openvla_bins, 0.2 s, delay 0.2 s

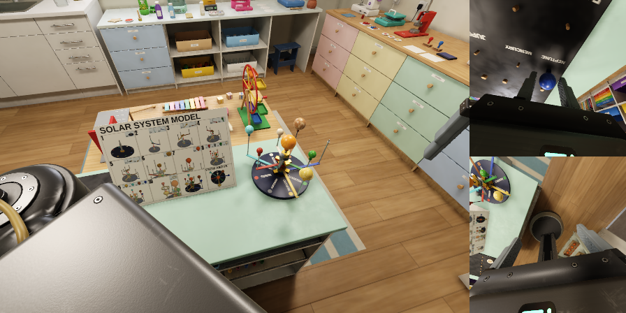R 327 17 268, 0 67 74, 81 44 -39, 110. L -789 298 596, -12 33 94, -95 22 -20, 43. Base. Head 36 48. Camera 682, 0 -67 -74

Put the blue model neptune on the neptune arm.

128 128 128 128 128 128 255 128 128 128 128 128 128 47 128 128 128 128 128
